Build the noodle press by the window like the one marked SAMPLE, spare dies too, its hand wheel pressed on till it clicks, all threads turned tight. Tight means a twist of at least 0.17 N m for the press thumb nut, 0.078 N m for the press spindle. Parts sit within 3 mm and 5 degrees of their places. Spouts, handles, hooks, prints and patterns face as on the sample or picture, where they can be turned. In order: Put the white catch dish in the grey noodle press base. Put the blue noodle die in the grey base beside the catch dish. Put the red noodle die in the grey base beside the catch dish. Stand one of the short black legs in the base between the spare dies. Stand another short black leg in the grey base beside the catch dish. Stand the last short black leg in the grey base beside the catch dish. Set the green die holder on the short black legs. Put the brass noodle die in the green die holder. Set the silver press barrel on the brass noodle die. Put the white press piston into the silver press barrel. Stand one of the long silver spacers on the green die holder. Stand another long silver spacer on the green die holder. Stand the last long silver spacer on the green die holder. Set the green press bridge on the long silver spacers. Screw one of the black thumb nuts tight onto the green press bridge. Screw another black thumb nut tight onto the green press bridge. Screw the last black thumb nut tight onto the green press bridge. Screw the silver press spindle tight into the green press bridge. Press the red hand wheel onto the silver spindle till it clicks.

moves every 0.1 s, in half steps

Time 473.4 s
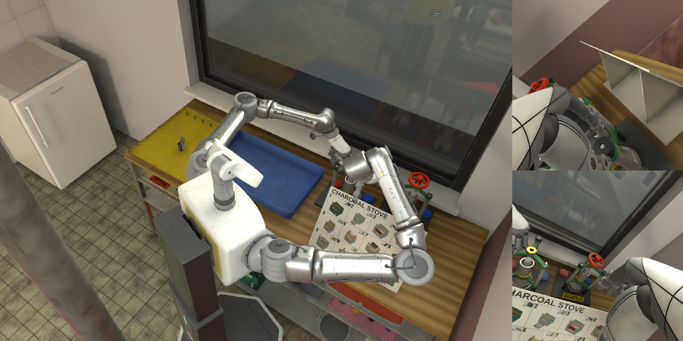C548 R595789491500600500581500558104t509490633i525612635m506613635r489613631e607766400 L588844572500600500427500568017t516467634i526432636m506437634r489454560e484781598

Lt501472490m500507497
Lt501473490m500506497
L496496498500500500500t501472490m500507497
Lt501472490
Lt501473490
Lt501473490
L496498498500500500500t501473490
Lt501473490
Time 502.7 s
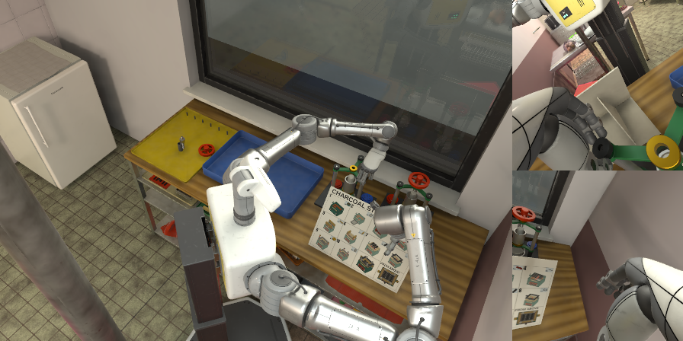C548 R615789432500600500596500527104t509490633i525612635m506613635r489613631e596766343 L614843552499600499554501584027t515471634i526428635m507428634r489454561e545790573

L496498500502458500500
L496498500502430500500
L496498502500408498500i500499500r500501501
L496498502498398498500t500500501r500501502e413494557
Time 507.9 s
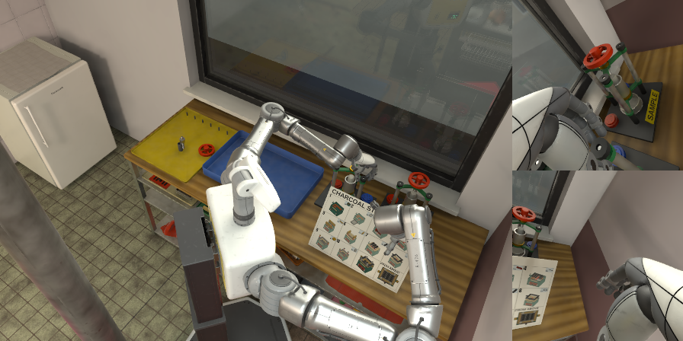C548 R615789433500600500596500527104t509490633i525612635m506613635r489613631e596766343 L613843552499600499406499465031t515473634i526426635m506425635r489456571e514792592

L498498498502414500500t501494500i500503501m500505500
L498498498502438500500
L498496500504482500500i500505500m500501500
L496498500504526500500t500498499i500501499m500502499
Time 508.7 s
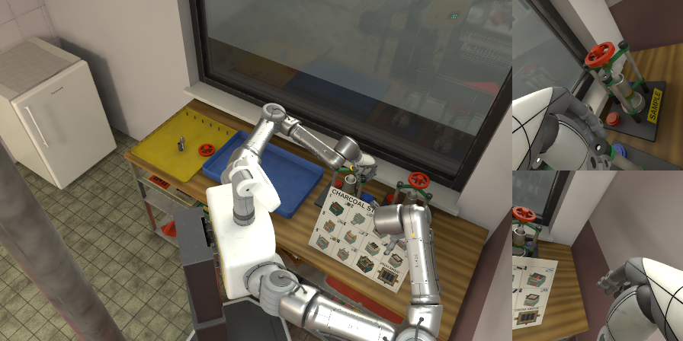C548 R615789433500600500596500527104t509490633i525612635m506613635r489613631e596766343 L613843552499600500402499480020t516467634i525431635m506429635r489456569e512791593

L500496500498602498500t500488496m500507497r500500497
L502496500498600498500t500488497r500500497
L502496500498598498500t500488497m500506498r500500497
L502496498498596500500t500487497r500499497
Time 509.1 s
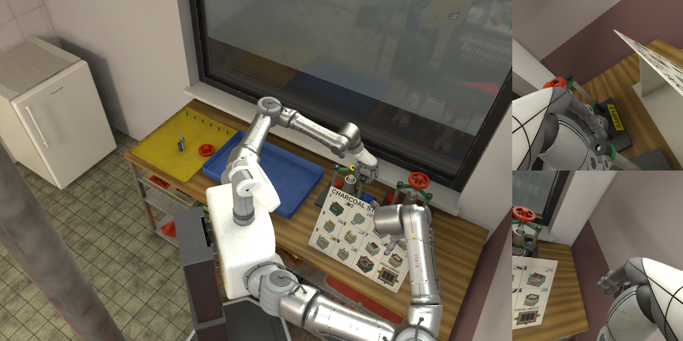C548 R615789432500600500596500527104t509490633i525612635m506613635r489613631e596766343 L613843552499600500414499550020t516467634i525432635m506430635r489456565e510784594

L502496496498598500500t500487496r500499497
L502496496498602500500t500487496m500505498
L503496494498604500500t500487496i500503499r500499498
L503496494500604500500t500487496
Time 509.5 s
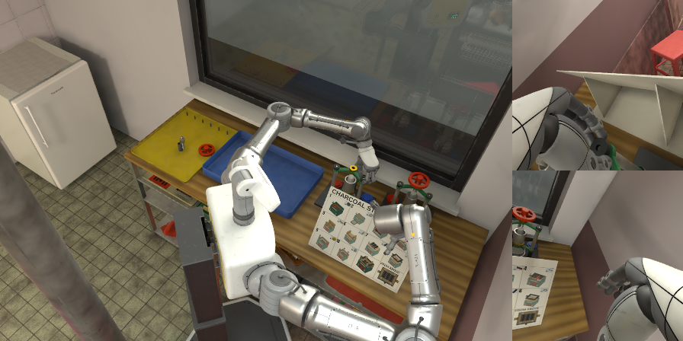C548 R615789433500600500596500527104t509490633i525612635m506613635r489613631e596766343 L613843553500600500469500595020t516468634i525432635m506431635r489455562e522789588

L501496492500604500500t500487496r500499499
L501496490500604502500t500488497m500504499r500499499e604502431
L501494490500590502500t500495499i500501500m500502500
L501494490502568502500t500499500i500499500m500499500r500501501
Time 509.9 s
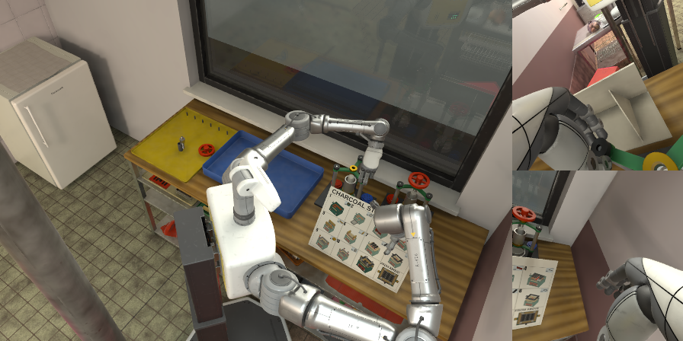C548 R615789433500600500596500527104t509490633i525612635m506613635r489613631e596766343 L614843553501600499538501592021t515468634i526432635m507430635r489454560e540790577

L499496490502542502500t500501500r500501501
L497496492502518502500i500499500
Li500499500m500498500
Lt500500499i500498500m500497500
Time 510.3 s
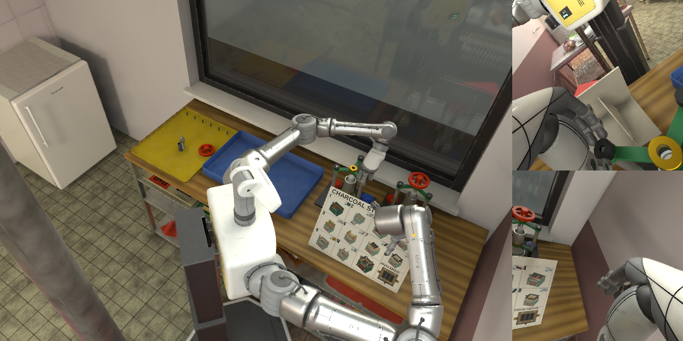C548 R615789432500600500596500527104t509490633i525612635m506613635r489613631e595766343 L614843552500600499555501584025t515472634i526430635m506429635r489455561e545790573

Lt500500499i500497500
hold
L498498498500486500500
L498498498500464500500
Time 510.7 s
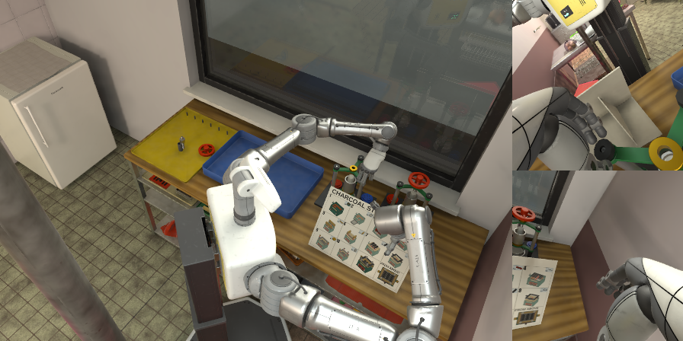C548 R615789432500600500596500527104t509490633i525612635m506613635r489613631e595766343 L614843551500600499552501586029t515473634i526427635m506427635r489455561e544790574

L496498500502434500500t500498500
L496498502500410500500e428498552
L494498503500396500500
L494498503500394500500
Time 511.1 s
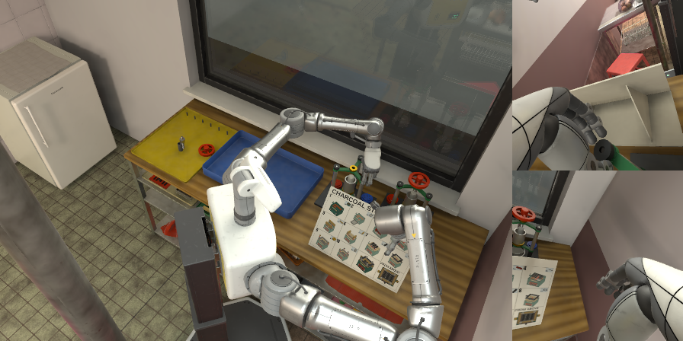C548 R615789432500600500596500527104t509490633i525612635m506613635r489613631e595766343 L614843552499600501495499600030t515473634i526427635m506427635r489455561e530790584

L494498499498392498500t501497499e406482548
L496498500500392498500
L496498500500396498500
L496500498500402496500
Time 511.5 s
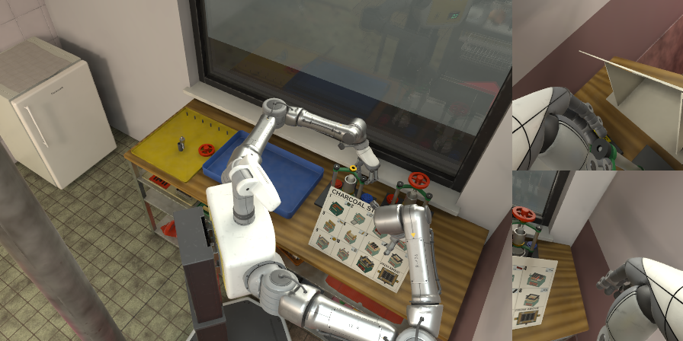C548 R615789432500600500596500527104t509490633i525612635m506613635r489613631e596766343 L614843552498600501427498568027t515471633i526427635m506427635r489455561e513784592

Re500502502 L496498496498406496500t500501501e465512510
Re500500502 L497498494498404496500e483540504
L498498498500398498500t500502501r500501502
L500496498502394498500i500499500m500499500r500501506
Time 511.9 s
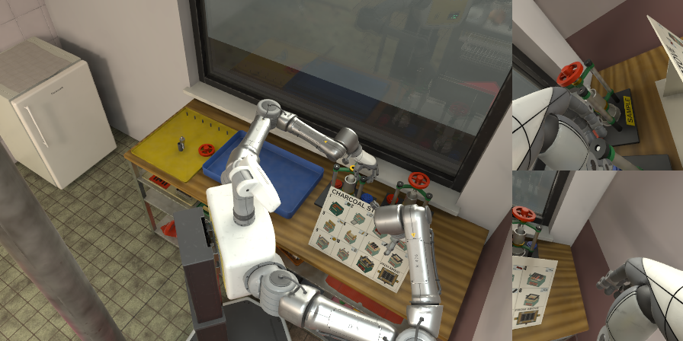C548 R615789433500600500596500527104t509490633i525612635m506613635r489613631e595766343 L613843552498600499400499505028t515472634i526427635m506427635r489455562e509789594

L500498498502400498500t500498500i500501500m500502500r500501510
L498498498502420498500t501495500i500504500m500504500
L498498498502454498500
L498498498502500500500i500504500m500499500r500500501
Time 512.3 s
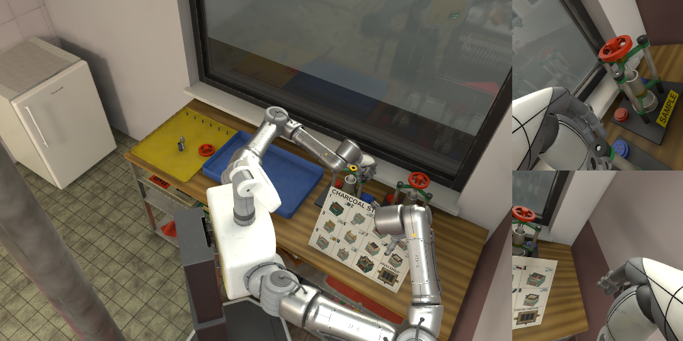C548 R615789432500600500596500527104t509490633i525612635m506613635r489613631e595766343 L614843552500600499413499451023t515468634i526430635m507428635r489456571e516795590

L496498500502544500500t500497499i499500500m500502499
L496498502500580500500t500492497i499502499m500505498r500500497
L498498502500598500500t501488496i499504498m500508497e462462516
L500498502500604498500t500489497m500507498r500500497
